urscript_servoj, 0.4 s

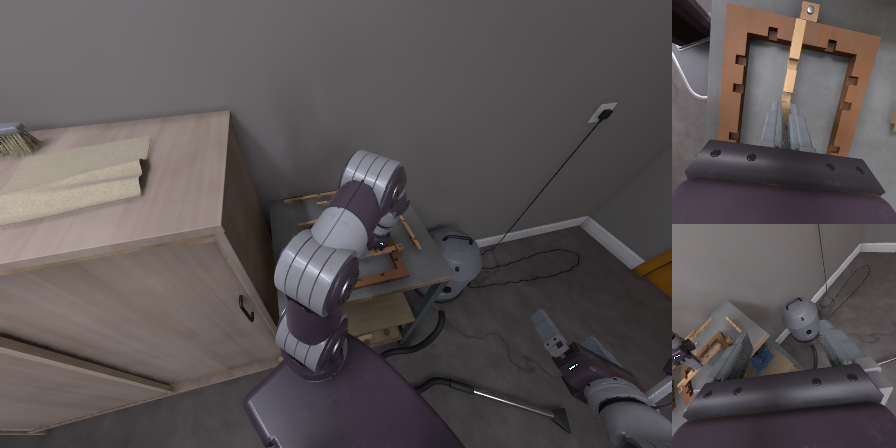R joints 13 -13 34 136 -53 -48 -144, 422 -134 1016, 78 43 -45, 35 -90 -24, 94. L joints 16 12 52 80 -17 53 -33, 356 329 851, -31 16 -94, 49 87 -1, 11. Torso joints 639. Base. Head 47 49. Camera -5 58 1512, 44 48 -76, 73 -68 0
servoj([0.2199, -0.2258, 0.5936, 2.3760, -0.9220, -0.8342, -2.5132]) # right
rq_move(0) # right
servoj([0.2792, 0.2018, 0.9046, 1.3963, -0.3045, 0.9245, -0.5790]) # left
rq_move(225) # left
set_torso([0.639])
set_base([0.000, 0.000, 0.0000])
set_head([0.8214, 0.8583])

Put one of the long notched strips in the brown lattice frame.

servoj([0.2790, 0.2125, 0.9035, 1.3909, -0.3048, 0.9242, -0.5715]) # left
rq_move(255) # left
set_base([0.000, 0.000, -0.0004])
